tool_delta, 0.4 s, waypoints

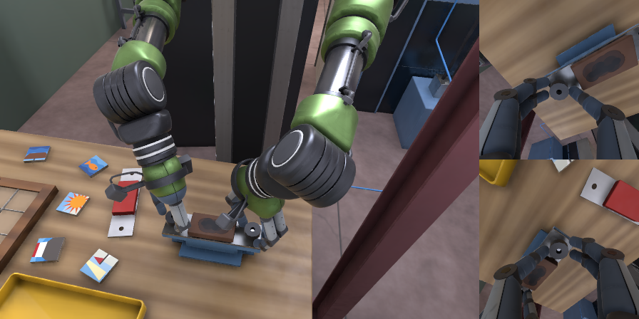R -104 479 303, 0 100 1, -55 -1 84, 30, tips 0 -24 146, 12 24 147, -12 23 147. L 41 480 280, 1 100 0, -71 1 70, 29, tips 0 24 145, 12 -23 147, -12 -22 147. Base. Camera 558, 3 73 68, 100 -4 0

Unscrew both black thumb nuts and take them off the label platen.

R500498499502500537501t500499500i500500500m500500500 L500501499499500537502t500500500i500500500m500499500 B500500500
